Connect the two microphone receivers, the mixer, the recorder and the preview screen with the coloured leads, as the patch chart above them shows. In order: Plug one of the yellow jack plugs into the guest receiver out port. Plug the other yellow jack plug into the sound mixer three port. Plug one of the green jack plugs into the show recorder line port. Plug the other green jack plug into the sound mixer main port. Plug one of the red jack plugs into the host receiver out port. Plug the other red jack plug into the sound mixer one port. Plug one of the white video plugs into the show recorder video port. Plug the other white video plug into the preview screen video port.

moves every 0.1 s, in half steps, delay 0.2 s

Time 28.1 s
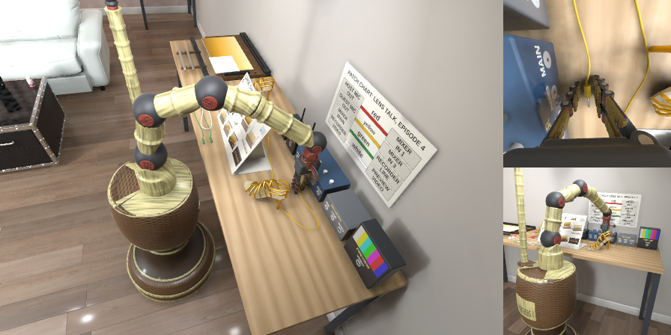C549 R577744434500600500405500468026e482632437

hold
hold
hold
R498496500
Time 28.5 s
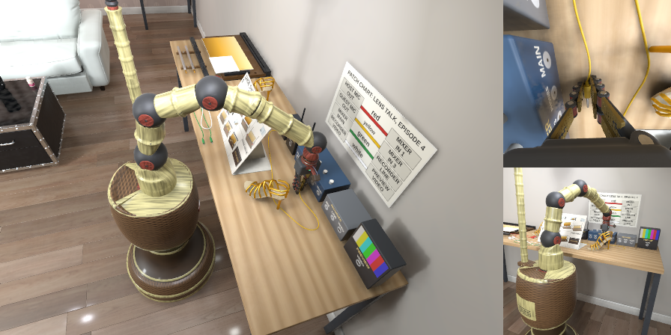C549 R577744434500600500405500468014e482632437

R496492500500500498500
R496486498
R492474498502502494500
R486464499502508492500
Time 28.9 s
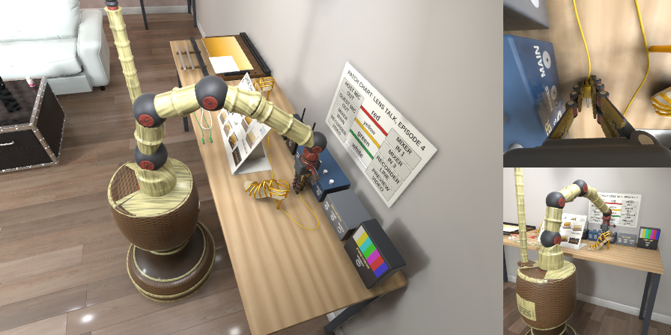C549 R577744434500600500405500468013e481631437

R476452501501518490500
R470446502501530490500
R468444504503542488500
R468450508505552488500
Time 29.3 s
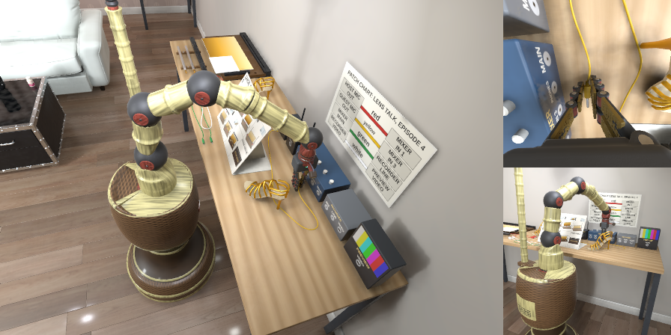C549 R575738434505600500404505474013e475627437

R472462509507562490500
R479474511510566491500
R485486515512568495500
R489492517512568499500
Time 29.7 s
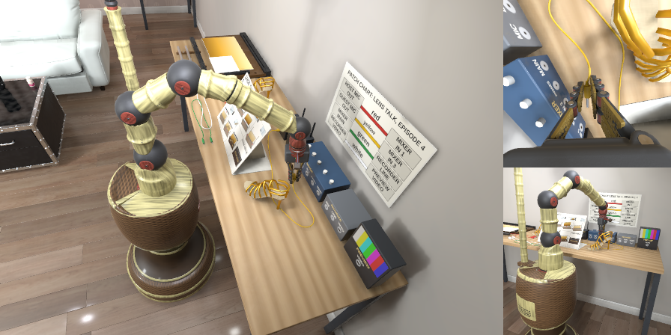C549 R568728435515599500402515510013e461621438

R495500518510566503500
R501506520510566507500
R507512522511566511500
R513518521509564512500
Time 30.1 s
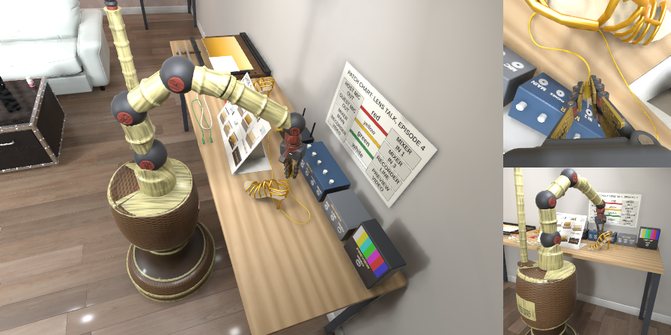C549 R566727439517599500418514556013e458619439

R517522519505556514500
R517524517503546514500
R517520513503534512500
R513514509500522508500
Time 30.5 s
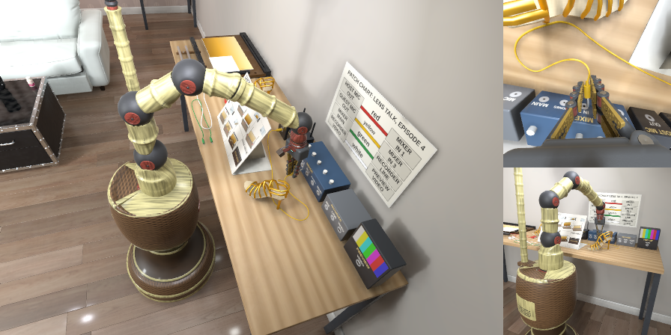C549 R569731444508600500451504587013e467622440

R504508504500512504500
R500504500500504502500
hold
hold
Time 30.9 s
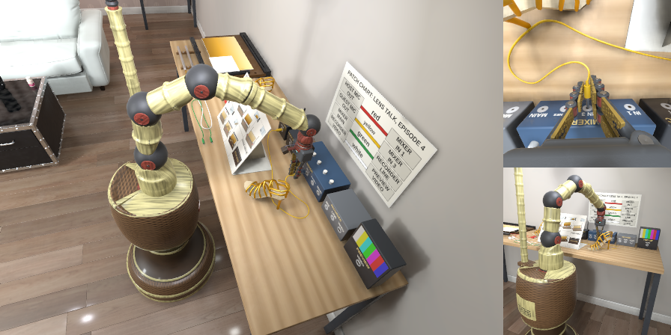C549 R572735446501600500467501594013e474626441

R500496498500502500500
hold
R498496500500500500500
hold
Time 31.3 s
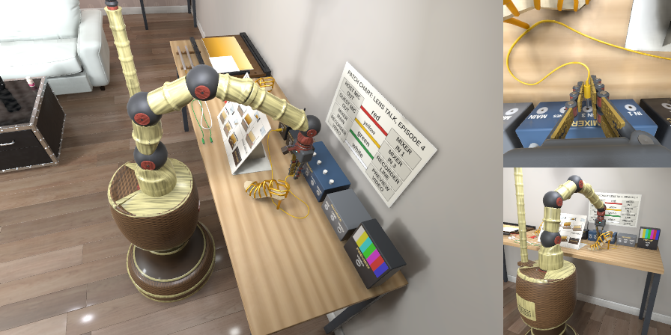C549 R572735446501600500468501595013e475626441

R498496498
hold
hold
hold
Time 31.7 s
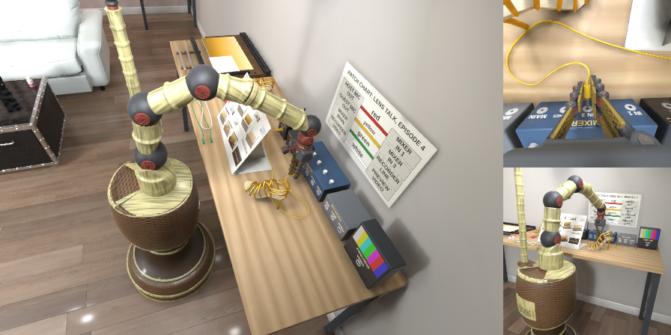C549 R572735446501600500468501595013e475626441

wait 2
R500498500
R502502500498498502500
R504502500
R506500500
R506498500
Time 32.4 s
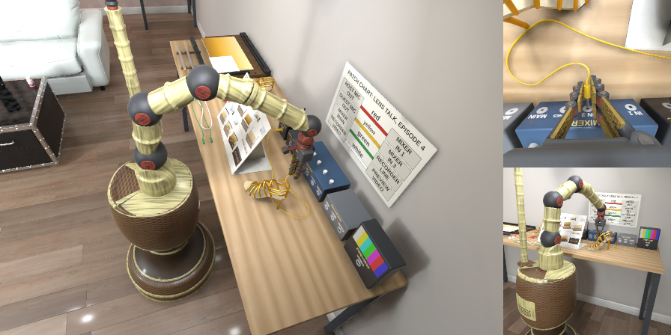C549 R573736446500600499467501595013e476627442

R504498500
R504496502
R508496502
R510498503
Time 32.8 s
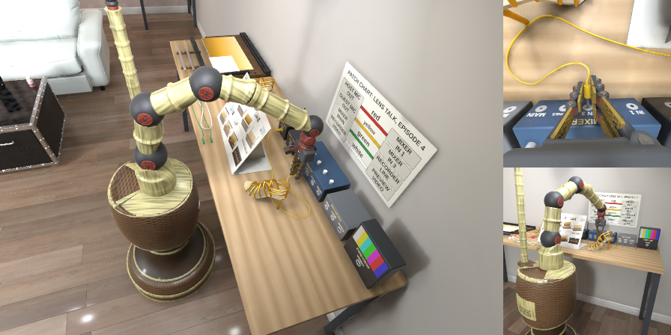C549 R574736446500600499467501594013e478628442

R510500501
R508498502
R508498502
R510498503
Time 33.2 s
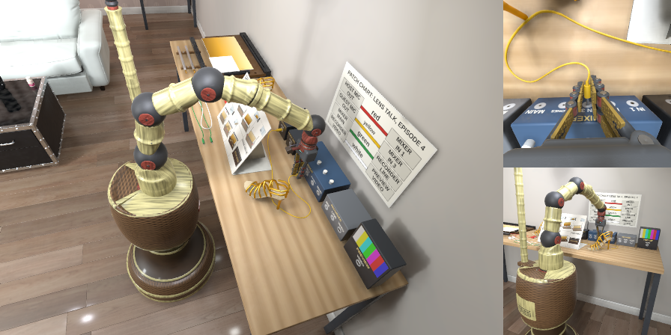C549 R576736447500600499467501594013e479628442

R512498503
R512498503
R512498503
R516498503
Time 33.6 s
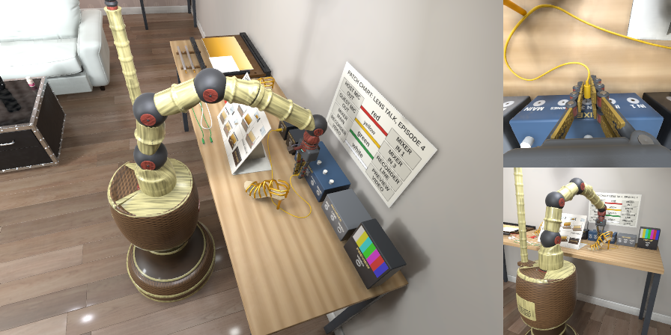C549 R578736448499600499467501594013e481629443

R518498505
R520498505
R520496507
R518496505
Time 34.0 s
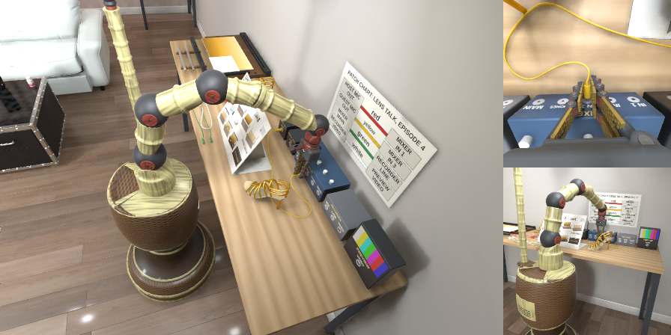C549 R579736448498600499467501594013e484631443

hold
R506496502
R502496500
R498496498
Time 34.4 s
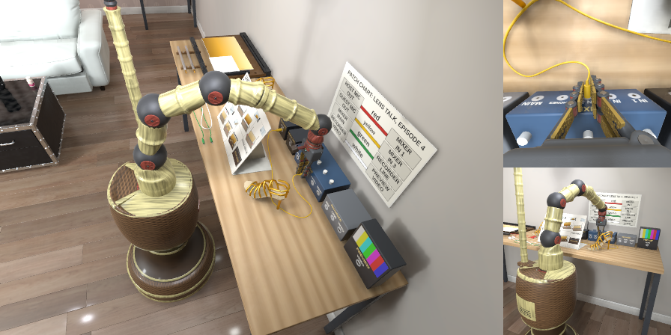C549 R581736448498600498467501594013e485632443

R496496498
R494496496
hold
hold
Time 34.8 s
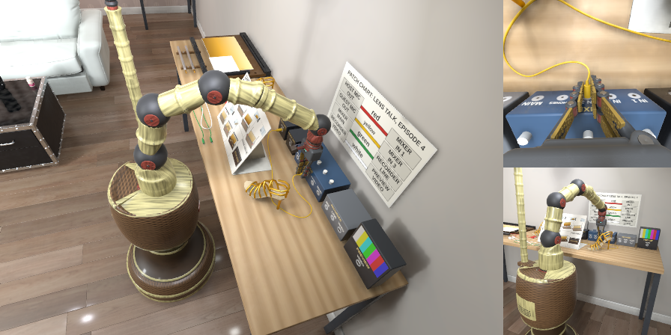C549 R581736448499600499467501594013e484631443

R494496498500500500513
hold
hold
hold
hold
